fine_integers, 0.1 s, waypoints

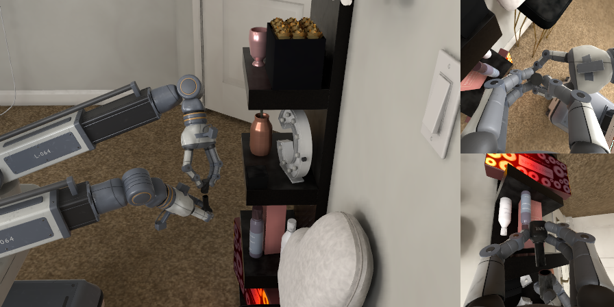R 633 76 207, 58 48 -66, -64 77 0, 21, tips 0 -19 144, 12 19 146, -12 19 146. L 634 96 290, 14 -54 -83, -84 -51 19, 11, tips 0 15 145, 12 -14 146, -12 -13 146. Camera 677 -922 967, 2 86 -50, 100 -2 0
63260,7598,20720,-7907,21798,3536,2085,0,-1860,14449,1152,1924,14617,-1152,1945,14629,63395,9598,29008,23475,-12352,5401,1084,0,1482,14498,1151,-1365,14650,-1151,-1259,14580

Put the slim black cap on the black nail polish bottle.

63279,7685,20693,-7905,21796,3537,653,0,505,13355,1152,55,13926,-1151,-46,13833,63989,9475,28561,22713,-12275,5125,0,0,680,14196,1151,-591,14370,-1152,-752,14419
